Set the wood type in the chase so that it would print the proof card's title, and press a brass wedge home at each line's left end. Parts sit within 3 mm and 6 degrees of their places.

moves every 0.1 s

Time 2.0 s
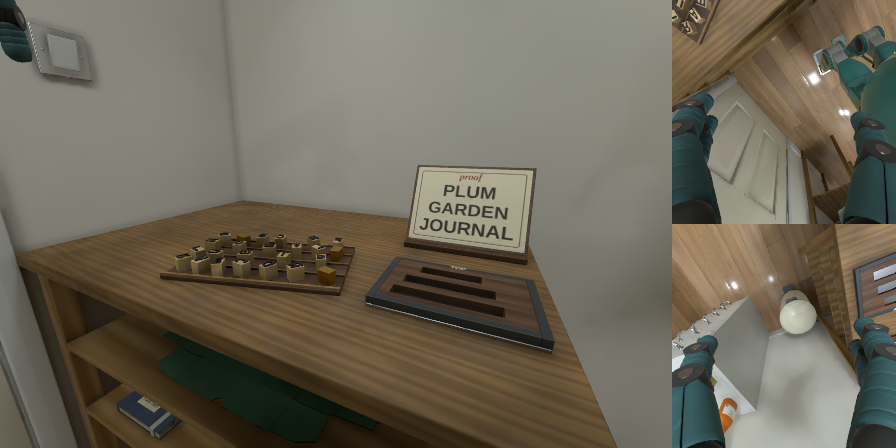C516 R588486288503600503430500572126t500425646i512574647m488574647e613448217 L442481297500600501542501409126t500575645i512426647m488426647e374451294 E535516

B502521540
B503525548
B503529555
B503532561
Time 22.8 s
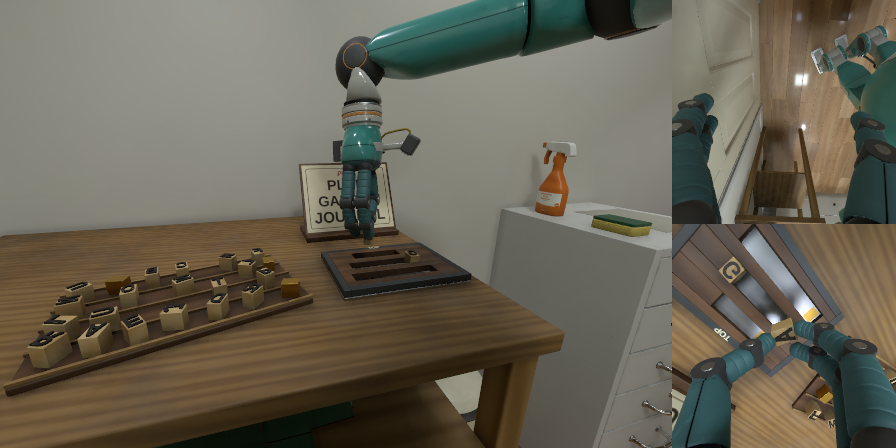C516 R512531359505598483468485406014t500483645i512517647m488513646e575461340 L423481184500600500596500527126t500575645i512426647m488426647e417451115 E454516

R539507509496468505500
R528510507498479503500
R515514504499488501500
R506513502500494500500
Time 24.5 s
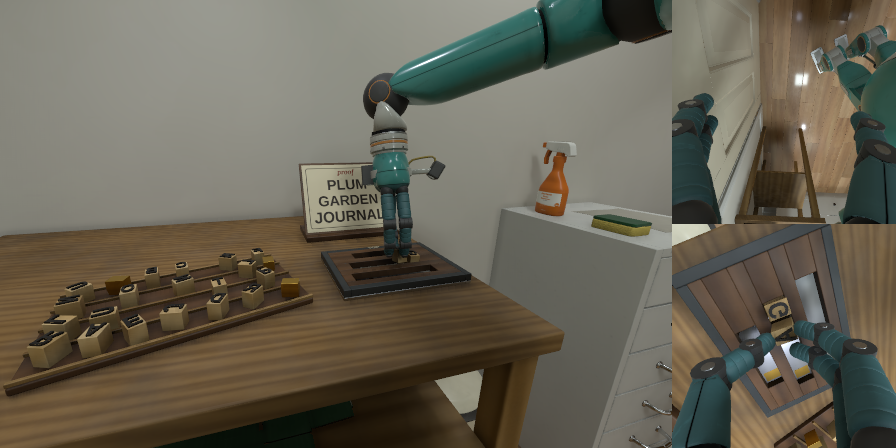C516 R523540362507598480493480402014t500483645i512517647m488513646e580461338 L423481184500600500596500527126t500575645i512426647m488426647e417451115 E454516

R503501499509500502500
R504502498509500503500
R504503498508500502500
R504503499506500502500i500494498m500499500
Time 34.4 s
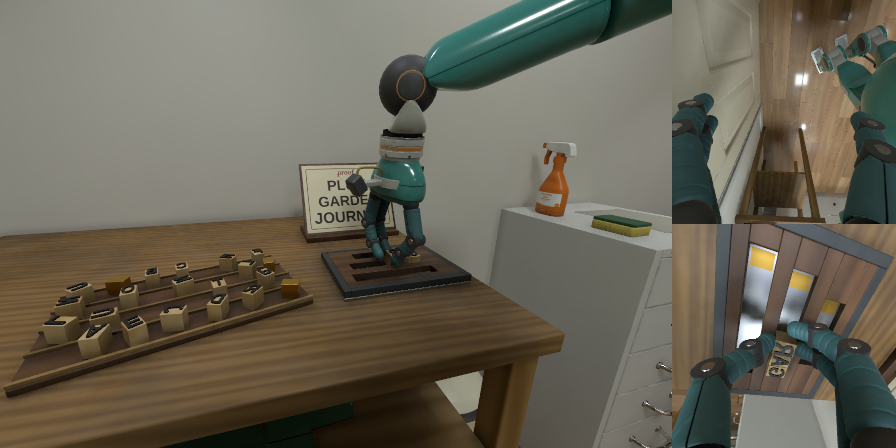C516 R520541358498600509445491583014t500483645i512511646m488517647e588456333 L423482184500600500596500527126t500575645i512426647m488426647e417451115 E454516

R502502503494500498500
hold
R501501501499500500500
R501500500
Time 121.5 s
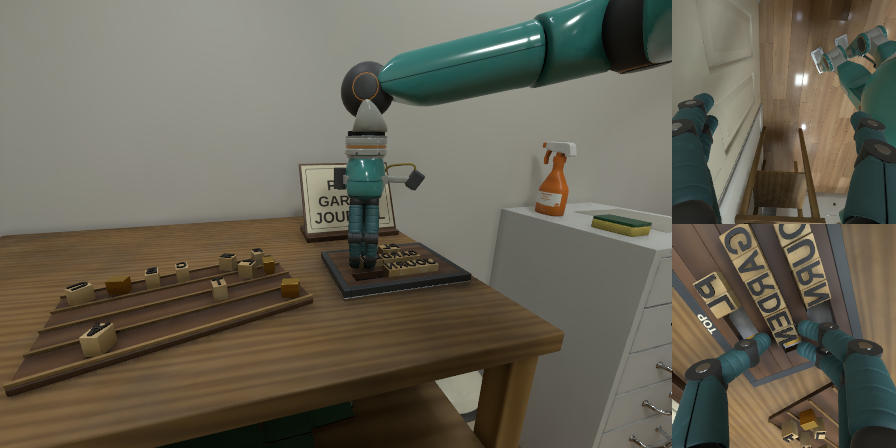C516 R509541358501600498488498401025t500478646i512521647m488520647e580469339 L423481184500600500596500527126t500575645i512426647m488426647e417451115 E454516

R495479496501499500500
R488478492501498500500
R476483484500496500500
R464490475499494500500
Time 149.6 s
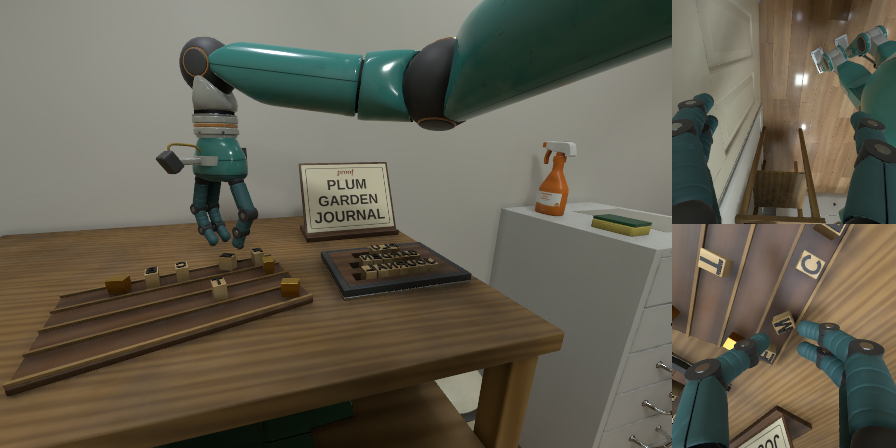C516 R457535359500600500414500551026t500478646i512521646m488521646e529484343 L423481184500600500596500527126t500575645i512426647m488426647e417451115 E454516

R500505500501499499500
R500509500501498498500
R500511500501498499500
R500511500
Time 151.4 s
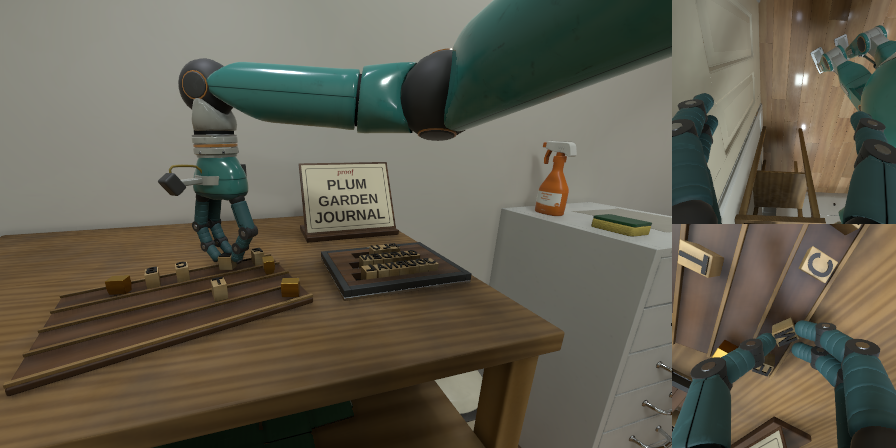C516 R457542359502600501413501549015t500484645i512518646m488515646e529487342 L423481184500600500596500527126t500575645i512426647m488426647e417451115 E454516

R500498500i500495499
R501489500500499499500m500499500
R503479501500497500500
R511476502499491500500
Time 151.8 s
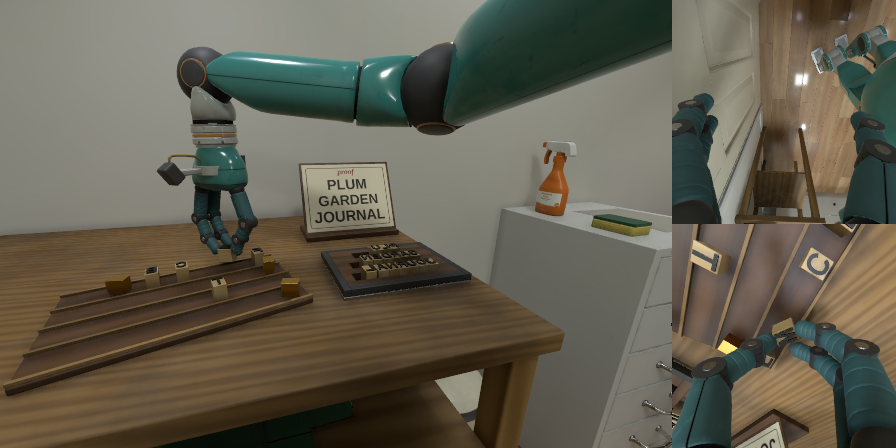C516 R457537359502600501412501548014t500484645i512518647m488513646e529485343 L423481184500600500596500527126t500575645i512426647m488426647e417451115 E454516

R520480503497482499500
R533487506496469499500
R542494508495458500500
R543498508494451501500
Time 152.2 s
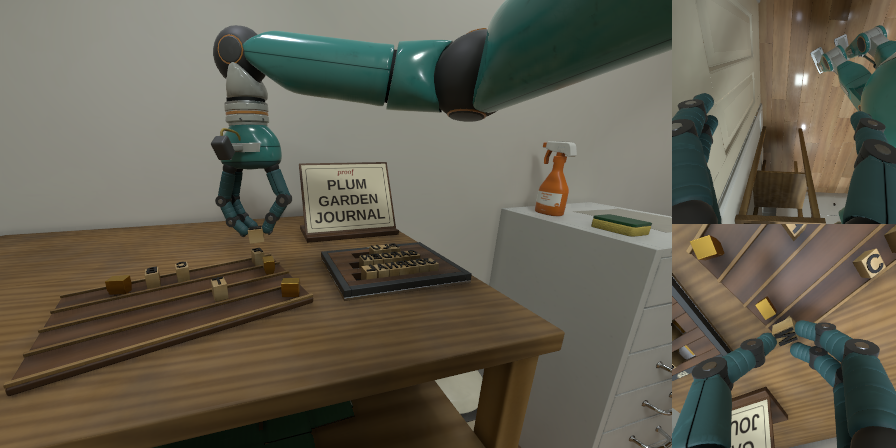C516 R471531361503600497400503506014t500484645i512518647m488513646e541481345 L423481184500600500596500527126t500575645i512426647m488426647e417451115 E454516

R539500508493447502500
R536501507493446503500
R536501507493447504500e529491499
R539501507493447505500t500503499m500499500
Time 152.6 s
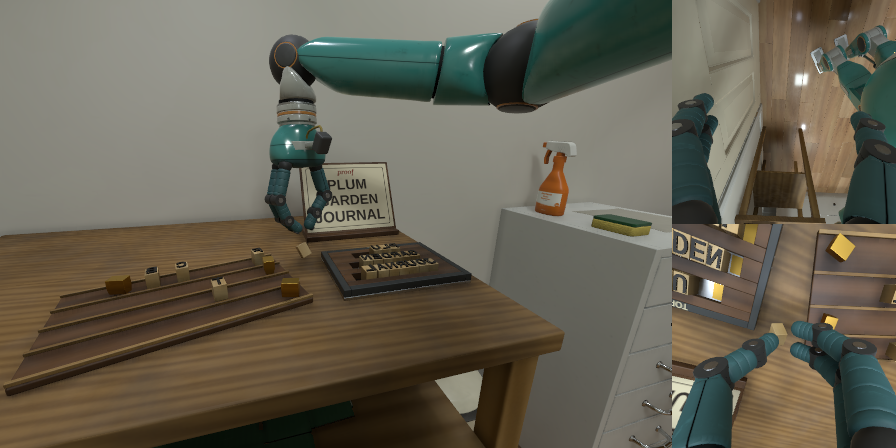C516 R487531364503599488426495433010t500487644i512514646m488513646e555478345 L423481184500600500596500527126t500575645i512426647m488426647e417451115 E454516

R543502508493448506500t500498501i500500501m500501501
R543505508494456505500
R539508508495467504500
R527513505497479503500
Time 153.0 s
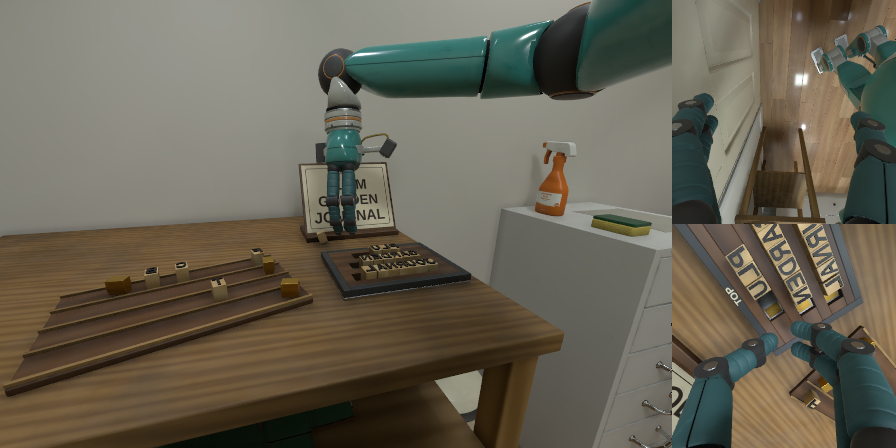C516 R505533367505598482482483403012t500485645i512515647m488514647e568476343 L423481184500600500596500527126t500575645i512426647m488426647e417451115 E454516

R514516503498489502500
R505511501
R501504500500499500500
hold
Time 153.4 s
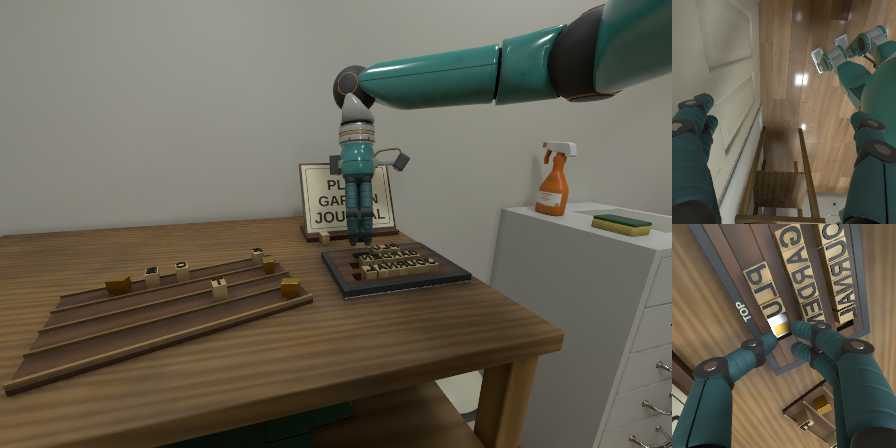C516 R509537368505598480492481402012t500485645i512515647m488514647e571476342 L423481184500600500596500527126t500575645i512426647m488426647e417451115 E454516

R500499500t500497500i500502500m500503500
R498494503501503500500t500496500i500503500m500504500
R495487506503507500500i500503500
R490486511507515500500
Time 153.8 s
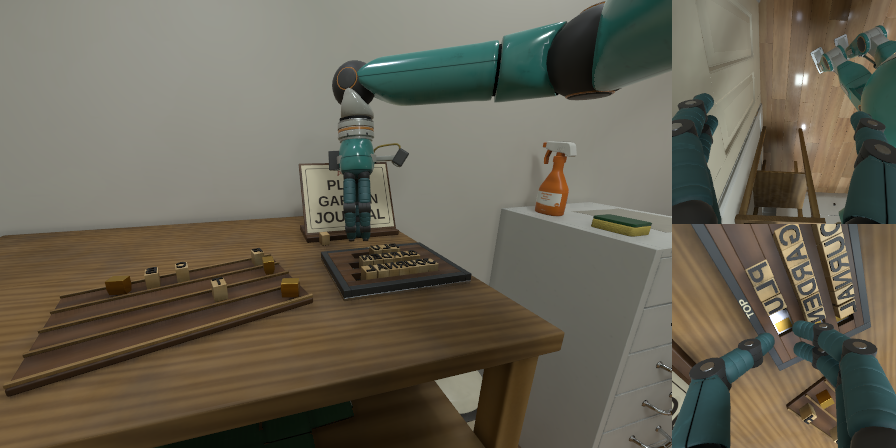C516 R508534369504598482487483402018t500482645i512517647m488517647e570475342 L423481184500600500596500527126t500575645i512426647m488426647e417451115 E454516

R485489517511523500500
R484494518513528500500
R484497517513531502500
R484499518513531504500
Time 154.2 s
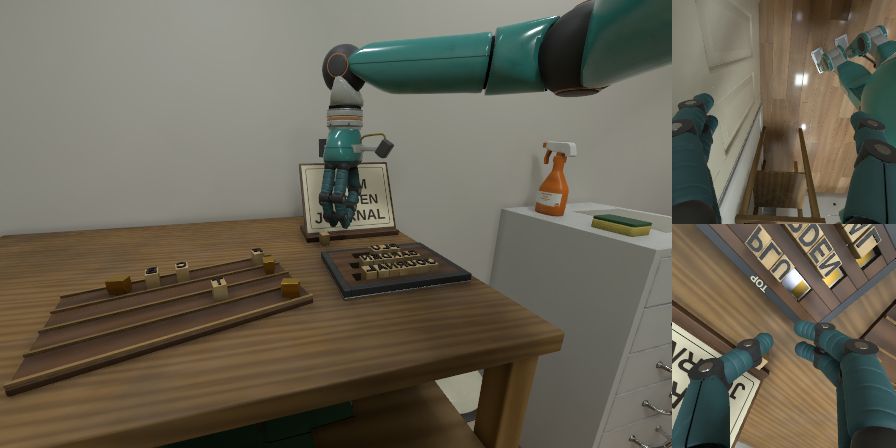C516 R501531377500600500450500414020t500481645i512518647m488518647e568475343 L423481184500600500596500527126t500575645i512426647m488426647e417451115 E454516

R483500520513530506500
R484504518510524505500
R488507514507516504500
R493505508504508502500
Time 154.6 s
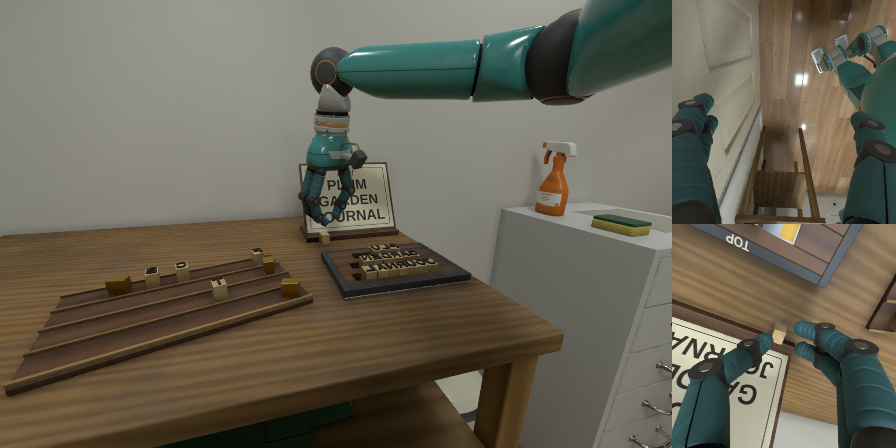C516 R495533385496599516423507437020t500481645i512518647m488518647e565477344 L423481184500600500596500527126t500575645i512426647m488426647e417451115 E454516

R498502503
hold
hold
R501515505500496500500
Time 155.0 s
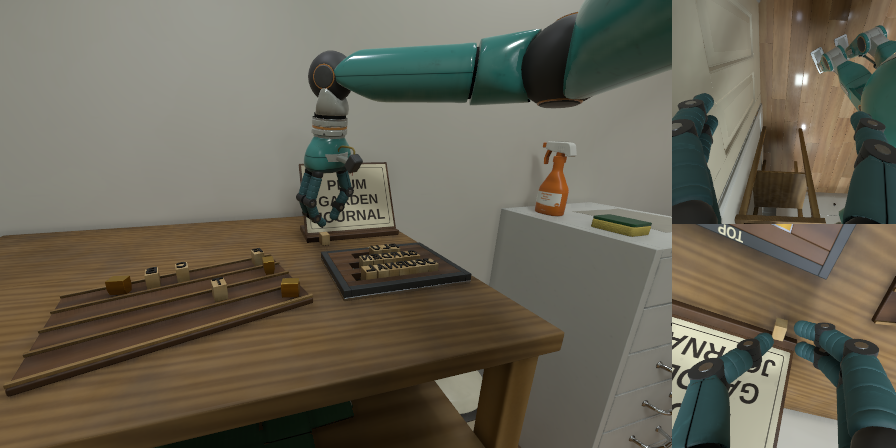C516 R494534386495598517422507438020t500481645i512518647m488518647e564478344 L423481184500600500596500527126t500575645i512426647m488426647e417451115 E454516

R503527509500492500500
R502524507500494500500
R500513504
R499507501
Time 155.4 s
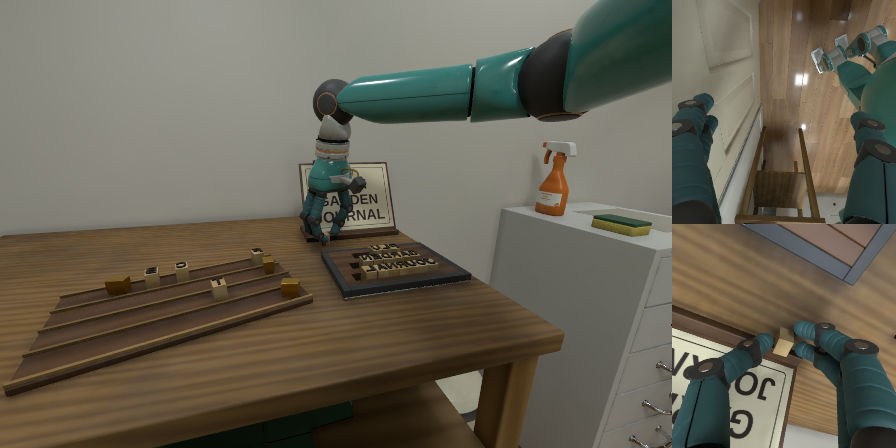C516 R495543388494598517426507433020t500481645i512518647m488518647e564482344 L423481184500600500596500527126t500575645i512426647m488426647e417451115 E454516

R500505501
R500504501
R500504500
R500502500
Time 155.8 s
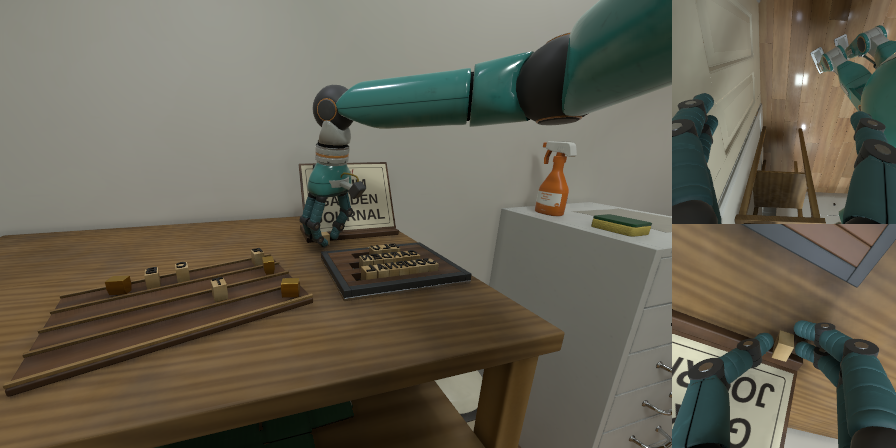C516 R495545389494598517426507433020t500481645i512518647m488518647e563483343 L423481184500600500596500527126t500575645i512426647m488426647e417451115 E454516

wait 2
R500500501t500505500i500495500m500495500
hold
R500500501t500505500i500495500m500495500
Rt500502499i500498499m500498499
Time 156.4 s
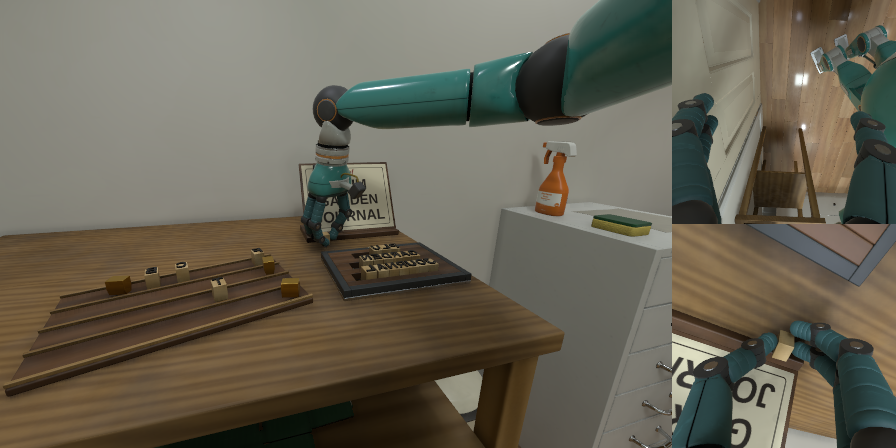C516 R495545389494598517426507433012t500485646i512513647m488514647e563483344 L423481184500600500596500527126t500575645i512426647m488426647e417451115 E454516

Rt500505498i500496498m500496498
Rt500507497i500495498m500494498
hold
R499498500m500494498
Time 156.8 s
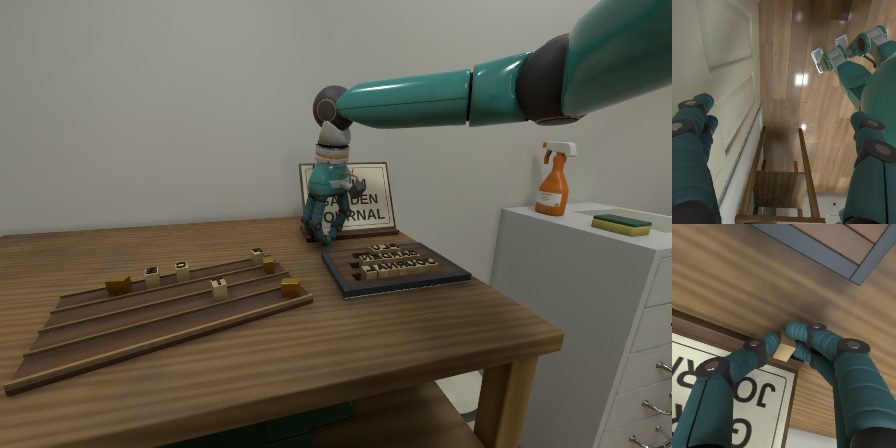C516 R495544389494598517426507433007t500487644i512510645m488514646e563483344 L423481184500600500596500527126t500575645i512426647m488426647e417451115 E454516

R499489500m500492498
R498480499499501501500i500499500
R492475499498507506500m500492497
R486477498496515512500e502492501
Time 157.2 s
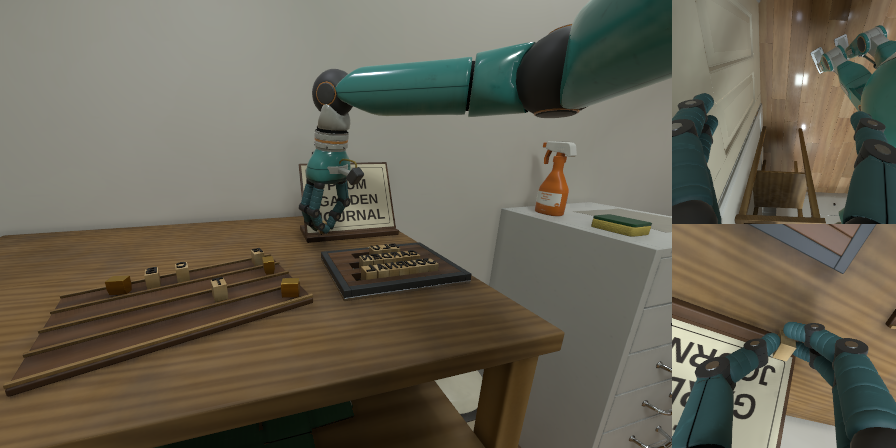C516 R493537389491598516423503437006t500488644i512508645m488514647e563480344 L423481184500600500596500527126t500575645i512426647m488426647e417451115 E454516

R478485496493522517500e501498500
R473493495490527520500e500506499
R474498496487528521500e502510498
R477501496485528520500
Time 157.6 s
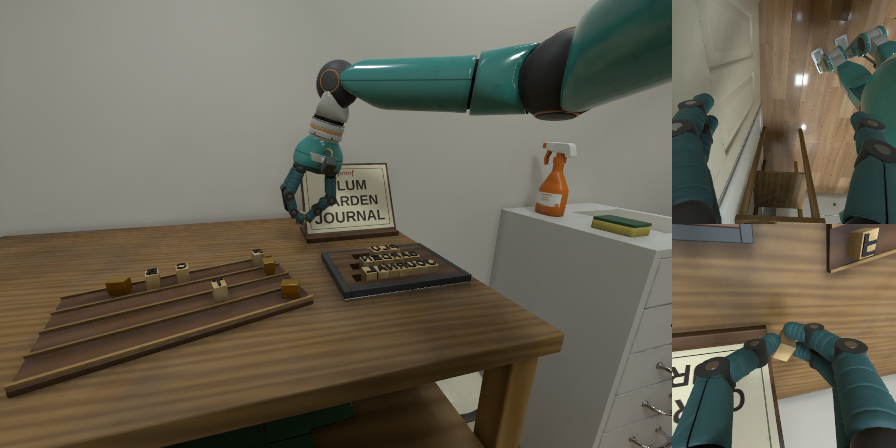C516 R482533387469595510408473471006t500488644i512508645m488514647e564482343 L423482184500600500596500527126t500575645i512426647m488426647e417451115 E454516

R479500497484527520500
R481500497482527520500
R482501497480526519500
R482502497479524518500
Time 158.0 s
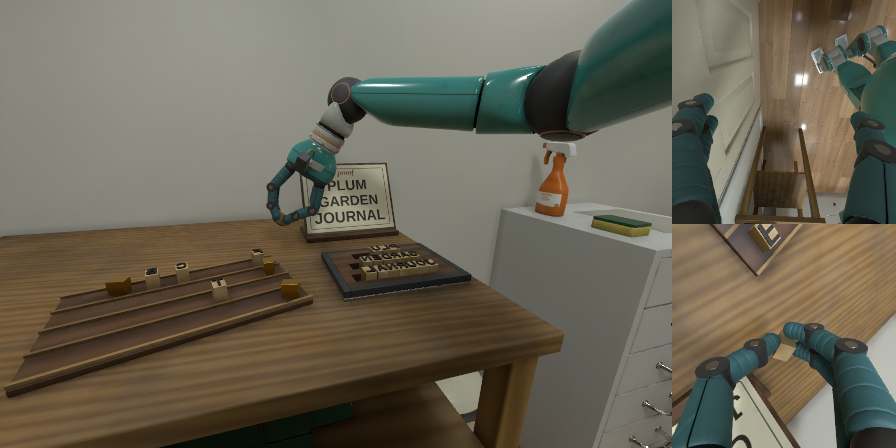C516 R472533385445584503418446519006t500488644i512507645m488514647e566488342 L423482184500600500596500527126t500575645i512426647m488426647e417451115 E454516

R481502498477523518500
R480502497475522518500
R477503496474520517500
R475504496473519516500e492522495
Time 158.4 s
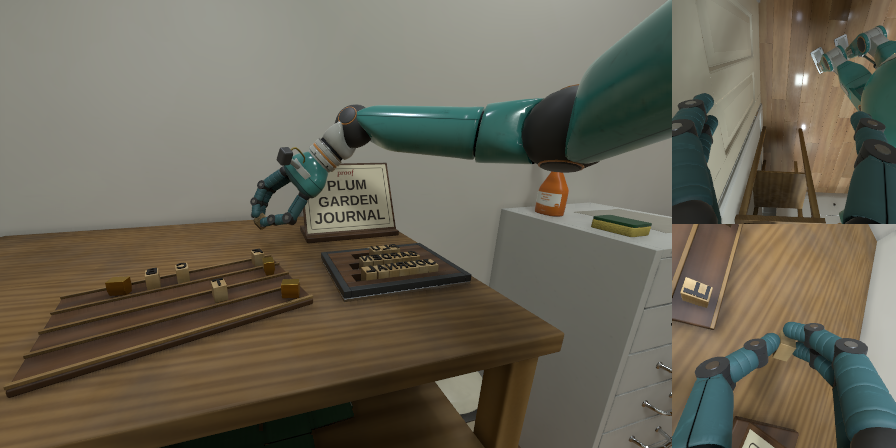C516 R463534384425566497447444564006t500488644i512507645m488514647e565497340 L423482184500600500596500527126t500575645i512426647m488426647e417451115 E454516

R472507496474516515500e486523495
R471511495477513513500e482524494
R478513496483509510500
R488516498490505506500
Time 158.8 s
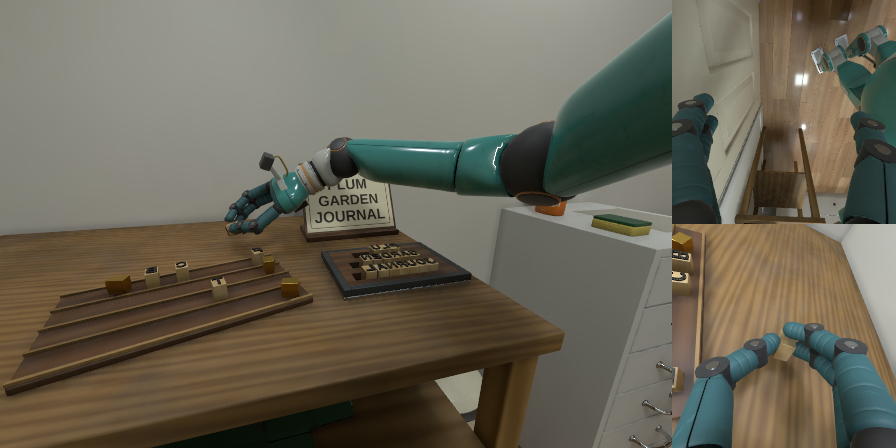C516 R451537382413549493472463589006t500488644i512507645m488514647e558507337 L423481184500600500596500527126t500575645i512426647m488426647e417451115 E454516

R495511499496502502500
hold
R500500500500500500500
hold
R500500500501500500500
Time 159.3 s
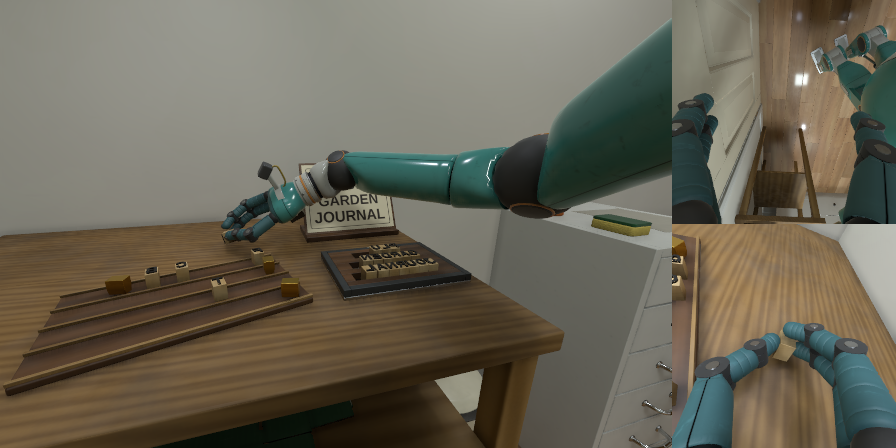C516 R450540382412547493474466590006t500488644i512507645m488514647e557509336 L423481184500600500596500527126t500575645i512426647m488426647e417451115 E454516

R500503499504502498500t500504499m500491497
R500506498506503497500
R501506498505502498500
R501505499502501499500
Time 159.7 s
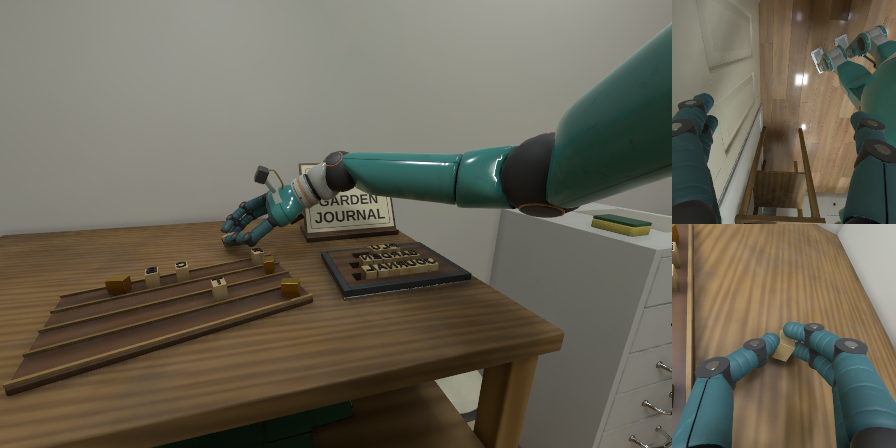C516 R450542381413550499476461589006t500487645i512507645m488514647e559509336 L423481184500600500596500527126t500575645i512426647m488426647e417451115 E454516

R500503500
hold
hold
R500500500
Rt500504499i500499500m500494498
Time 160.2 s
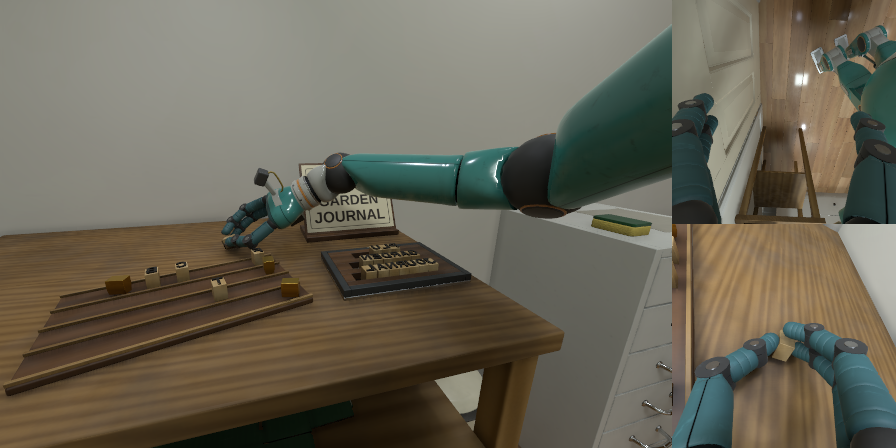C516 R450542381413550499476461589006t500487645i512507645m488513647e559509336 L423481184500600500596500527126t500575645i512426647m488426647e417451115 E454516

Rt500501500i500499500m500498499
Rt500499500i500501500m500501500
Rt500498500i500503500m500502500
Rt500497500i500505500m500503500
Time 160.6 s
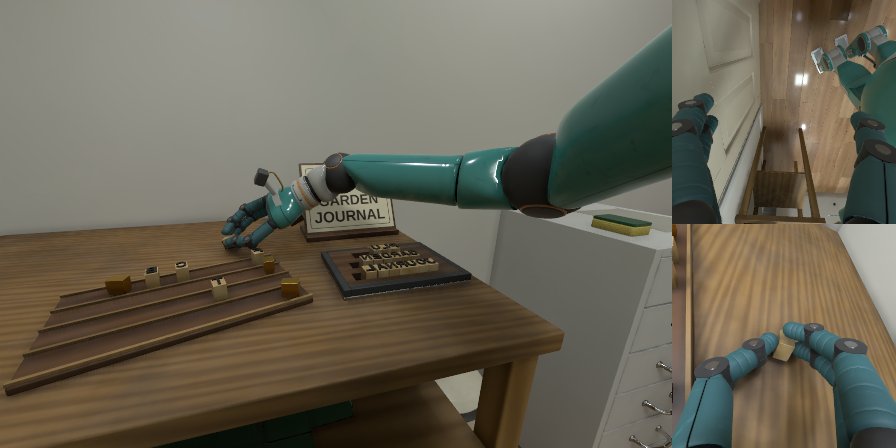C516 R450542381413550499476461589009t500485645i512508645m488515647e559509336 L423481184500600500596500527126t500575645i512426647m488426647e417451115 E454516

Rt500496500i500505501m500504500
Rt500494500i500509501m500505500
Ri500508501
Ri500507501
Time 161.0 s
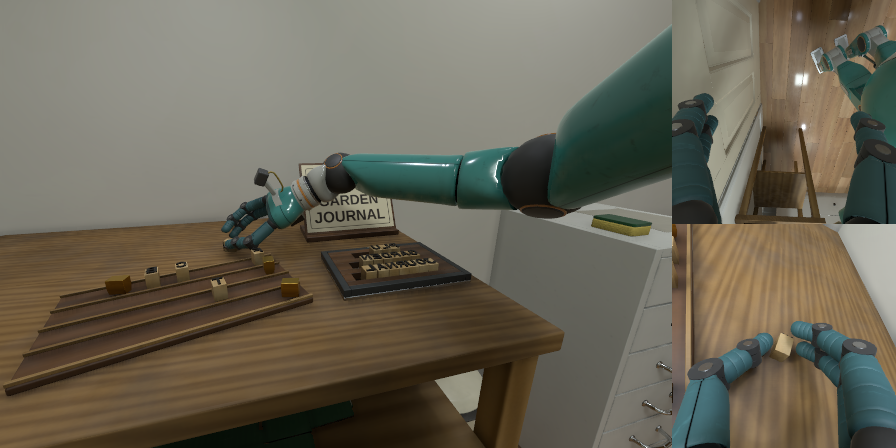C516 R450542381413550499476461589021t500480645i512516646m488520647e559509336 L423481184500600500596500527126t500575645i512426647m488426647e417451115 E454516

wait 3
Ri500501500
hold
R501500500
R503498500
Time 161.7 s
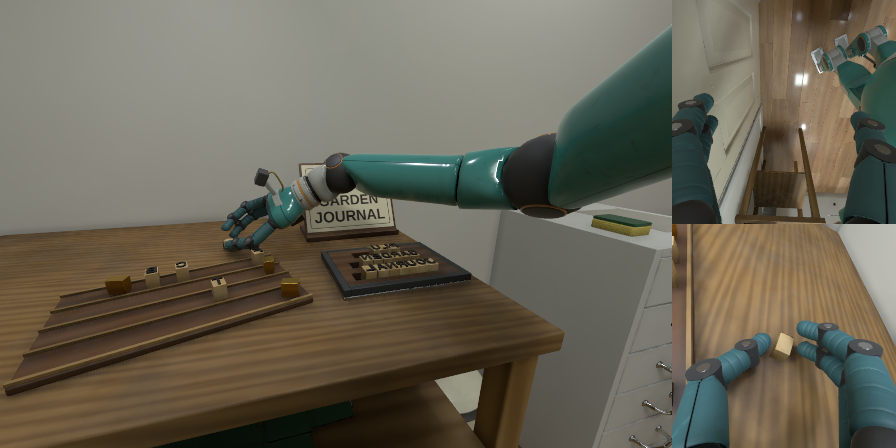C516 R450542381413550499476461589024t500479645i512520646m488521647e559509336 L423481184500600500596500527126t500575645i512426647m488426647e417451115 E454516

R506495500
R509492500
R511491500
R511491500
